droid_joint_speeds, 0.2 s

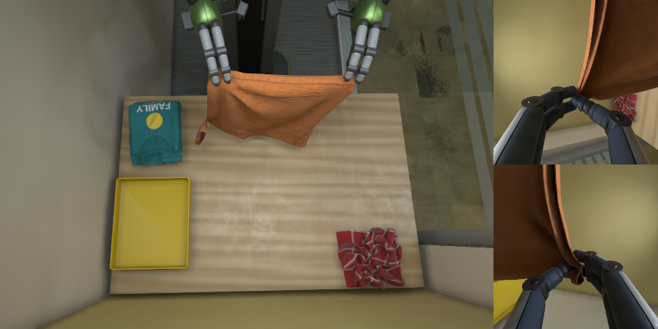R joints -21 -4 143 -4 -105 5, 521 -86 529, 93 23 -28, 27 6 96, 0, tips 0 -6 146, 12 3 147, -12 5 148. L joints 2 -7 145 9 -105 -11, 522 178 530, 93 -23 -28, -27 7 -96, 0, tips 0 3 141, 12 -7 145, -12 -4 144. Torso joints 841. Base. Camera 829 -44 1093, -22 1 -97, 1 100 1

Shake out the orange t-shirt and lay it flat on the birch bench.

[0.13, 0.01, -0.04, 0.10, 0.03, -0.07, 1.00, 0.000, 0.000, 0.000, 0.000, 0.000, 0.000, 0.000, 0.000, 0.000, -0.12, 0.05, -0.05, -0.08, -0.01, 0.06, 1.00, 0.000, 0.000, 0.000, 0.000, 0.000, 0.000, 0.000, 0.000, 0.000, 0.000, -0.049, 0.241, 0.00]
